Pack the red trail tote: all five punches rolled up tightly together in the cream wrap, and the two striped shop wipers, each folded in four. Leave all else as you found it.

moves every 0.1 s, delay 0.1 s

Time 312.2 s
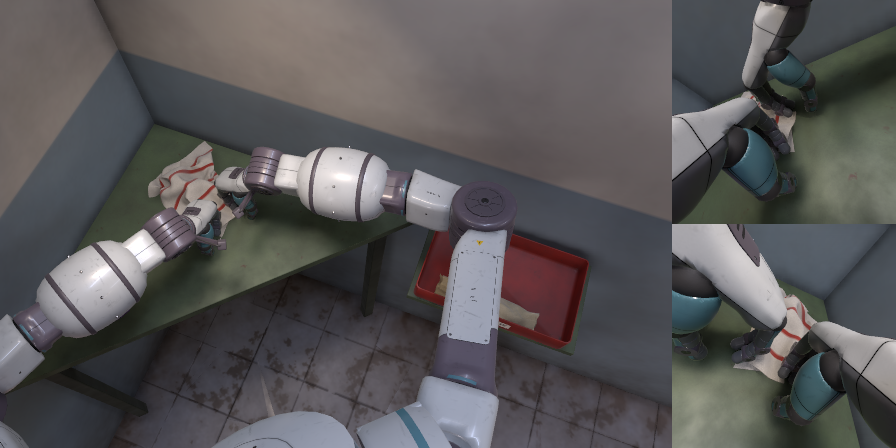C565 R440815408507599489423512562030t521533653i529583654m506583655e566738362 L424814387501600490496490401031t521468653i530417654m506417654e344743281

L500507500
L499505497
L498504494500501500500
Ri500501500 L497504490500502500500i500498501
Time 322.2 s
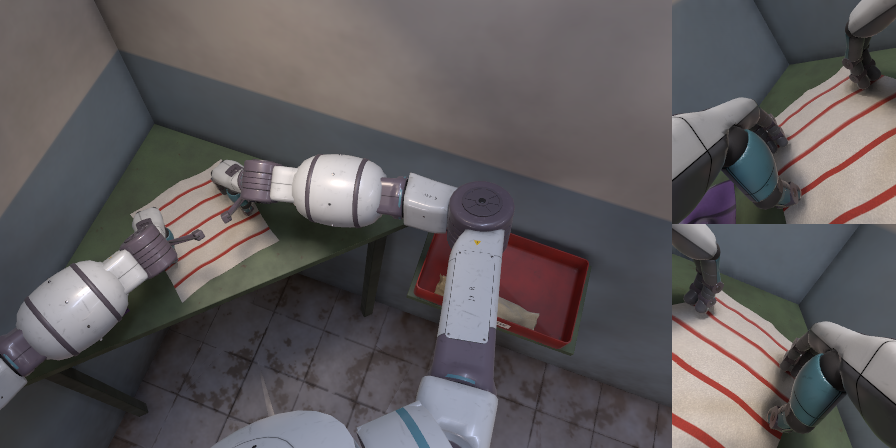C565 R436813413499600501434499575061t521517653i530599655m506599655e565739362 L397813385499600502552502415062t521483653i530401655m506401655e338747271

R500510500 L500510500
R500508500 L500507500
hold
Lt501499500
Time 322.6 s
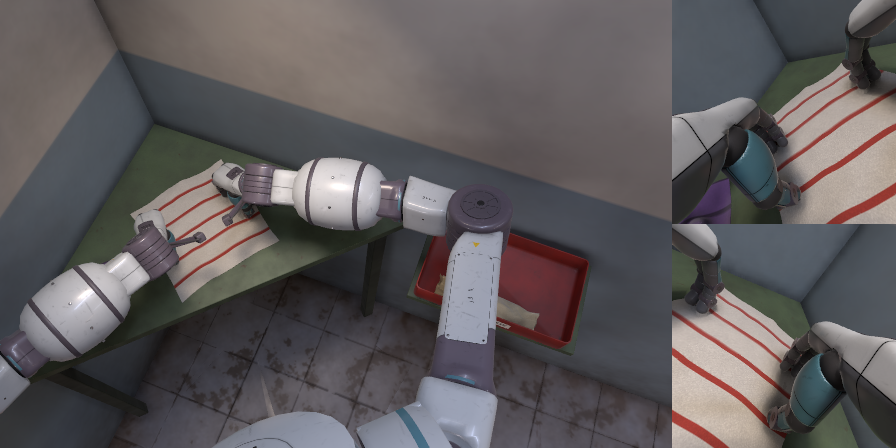C565 R436816413499600501434499576061t521517653i530599655m506599655e565741362 L397815385499600502552502415062t521483653i530401655m506401655e338748271

R500504501 L500504500
hold
Rt501502500i500498500m500498500 Lt501497500i500502500m500502500
R501504500t501505500m500499500 L500504499t501496500
R501504498t501511499i500494499m500497499 L501504498t501488499i500507499m500504499
R502504498t502520498i499489499m500494499 L502504498t502479497i500513498m500507498
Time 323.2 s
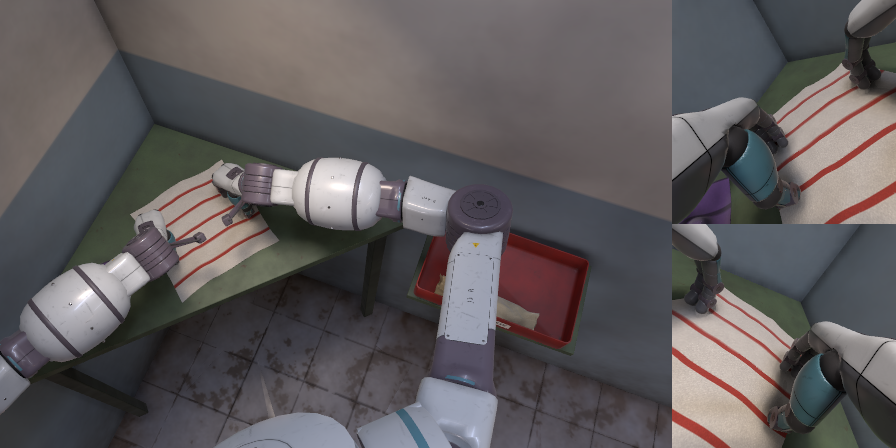C565 R436816413499600501434499575060t521518653i530597655m506598655e565741362 L397816384499600502552502415059t521482653i530403655m506402655e338748271

R502504498t502528495i499484497m500491498 L502504498t502472495i500517497m500510498
R501504499t502524495i500485497m500490498 L501504498t502477495i500515497m500510498
R501503498t501515496i500489498m500491499 L501502498m500509499
R502501497t500504500i500495500m500494500 L502501497t500498500i500504500m500506500
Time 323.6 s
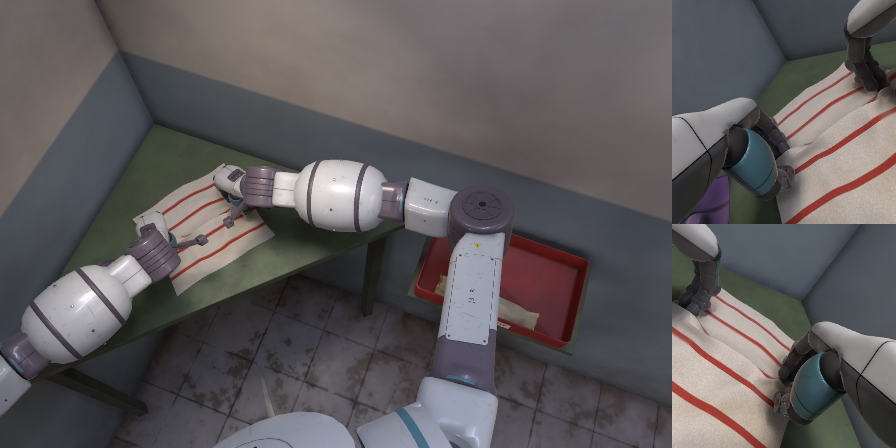C565 R437816412499600501434499576020t523544649i529581652m506589652e566741362 L398816383499600502552502415018t523455649i530421652m506412652e338749270

R503501497t499498502i500499501 L503501497t499505503i500500502m500503502
R503501497t499495503i500501501m500498501 L503501497t499508503i500498502
Rt499494502i500502501 L502501498m500501501
R502502498t499495502i500502501 L502502498t499505502i500499501m500501501
